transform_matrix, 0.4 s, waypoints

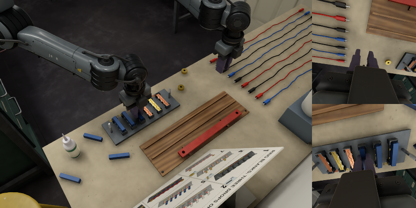R 301 -14 41, 0 0 -100, 15 -99 0, 11. L 309 340 105, 0 0 -100, 15 -99 0, 22. Base. Camera 747 -177 710, -53 28 -80, 47 88 0
right matrix: 0.989 0.151 0.000 0.301 0.151 -0.989 -0.003 -0.014 -0.001 0.003 -1.000 0.041; gripper: 0.011
left matrix: 0.989 0.148 0.003 0.309 0.148 -0.989 0.001 0.340 0.003 0.000 -1.000 0.105; gripper: 0.022
base: 0.000 0.000 0.000

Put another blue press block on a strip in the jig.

right matrix: 0.988 0.152 -0.001 0.301 0.152 -0.988 -0.003 -0.013 -0.001 0.002 -1.000 0.040; gripper: 0.022
